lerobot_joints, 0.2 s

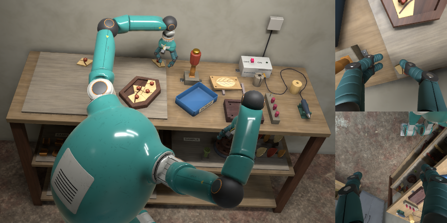R joints 68 139 0 113 -34 107 125, 290 -331 1113, 0 0 -100, 0 100 0, 126, tips 0 -75 146, 12 74 147, -12 74 147. L joints 139 83 -107 83 -68 84 144, 572 366 898, 0 -1 -100, -48 88 -1, 36, tips 0 27 145, 12 -26 147, -12 -26 147. Torso joints 334. Base. Camera -542 -767 2190, 50 48 -72, 76 -65 9
{"right_j1.pos": 68.0, "right_j2.pos": 138.5, "right_j3.pos": 0.1, "right_j4.pos": 112.6, "right_j5.pos": -33.9, "right_j6.pos": 106.7, "right_j7.pos": 124.8, "right_grip.pos": 100, "right_thumb_x.pos": 0.0, "right_thumb_y.pos": -74.9, "right_thumb_z.pos": 145.6, "right_index_x.pos": 11.5, "right_index_y.pos": 73.6, "right_index_z.pos": 146.7, "right_middle_x.pos": -11.5, "right_middle_y.pos": 73.6, "right_middle_z.pos": 146.7, "left_j1.pos": 138.7, "left_j2.pos": 82.7, "left_j3.pos": -107.4, "left_j4.pos": 83.5, "left_j5.pos": -68.4, "left_j6.pos": 84.5, "left_j7.pos": 143.7, "left_grip.pos": 29, "left_thumb_x.pos": 0.0, "left_thumb_y.pos": 27.3, "left_thumb_z.pos": 145.2, "left_index_x.pos": 11.5, "left_index_y.pos": -25.9, "left_index_z.pos": 146.9, "left_middle_x.pos": -11.5, "left_middle_y.pos": -26.1, "left_middle_z.pos": 146.9, "t1.pos": 333.9, "forward.pos": 0.0, "left.pos": 0.0, "turn_left.pos": 0.0}

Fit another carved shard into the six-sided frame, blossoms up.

{"right_j1.pos": 67.9, "right_j2.pos": 138.6, "right_j3.pos": 0.1, "right_j4.pos": 112.5, "right_j5.pos": -34.0, "right_j6.pos": 106.7, "right_j7.pos": 124.8, "right_grip.pos": 100, "right_thumb_x.pos": 0.0, "right_thumb_y.pos": -74.9, "right_thumb_z.pos": 145.6, "right_index_x.pos": 11.5, "right_index_y.pos": 73.6, "right_index_z.pos": 146.8, "right_middle_x.pos": -11.5, "right_middle_y.pos": 73.6, "right_middle_z.pos": 146.8, "left_j1.pos": 135.8, "left_j2.pos": 82.3, "left_j3.pos": -107.7, "left_j4.pos": 73.2, "left_j5.pos": -67.9, "left_j6.pos": 85.1, "left_j7.pos": 145.4, "left_grip.pos": 29, "left_thumb_x.pos": 0.0, "left_thumb_y.pos": 27.4, "left_thumb_z.pos": 145.2, "left_index_x.pos": 11.5, "left_index_y.pos": -26.5, "left_index_z.pos": 146.8, "left_middle_x.pos": -11.5, "left_middle_y.pos": -26.2, "left_middle_z.pos": 146.9, "t1.pos": 333.9, "forward.pos": 0.0, "left.pos": 0.0, "turn_left.pos": 0.0}
